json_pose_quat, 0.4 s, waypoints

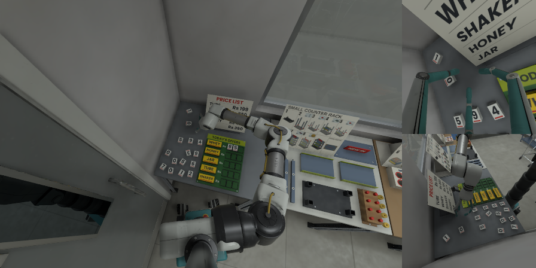R 669 -89 63, 45 11 -89, -86 -19 -46, 56, tips 0 -34 200, 30 17 200, -30 17 200. Base. Camera 44 -16 1154, 45 -5 -89, -12 -99 0
{"arm": {"position": [0.669, -0.089, 0.063], "rotation": [0.187, -0.759, 0.606, -0.148], "gripper": 0.056, "thumb": [0.000, -0.034, 0.200], "index": [0.030, 0.017, 0.200], "middle": [-0.030, 0.017, 0.200]}, "base": [0.000, 0.000, 0.000]}

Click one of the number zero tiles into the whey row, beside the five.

{"arm": {"position": [0.730, -0.013, 0.057], "rotation": [0.151, -0.656, 0.720, -0.170], "gripper": 0.057, "thumb": [0.000, -0.035, 0.200], "index": [0.030, 0.017, 0.199]}}
